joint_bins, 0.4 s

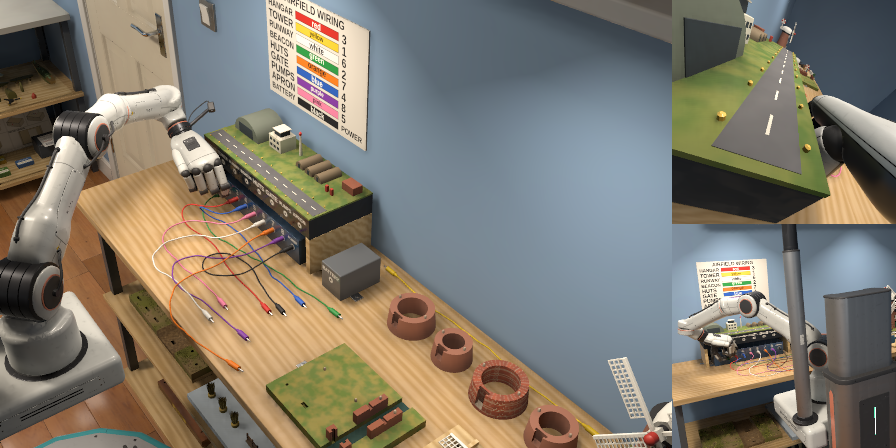R joints -40 51 59 -83 127 99, 636 290 36, 14 -25 -96, -15 -96 23, 0, tips 24 52 155, 28 77 158, 9 64 91, -14 60 80, -31 59 73. Torso joints 408. Base. Camera -134 -1266 1181, 48 65 -59, 80 -60 0

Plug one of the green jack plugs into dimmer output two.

129 131 124 126 129 125 0 129 129 128 128 127 128 128 128 127 127 129 127 128 128 128 128 128 128 128
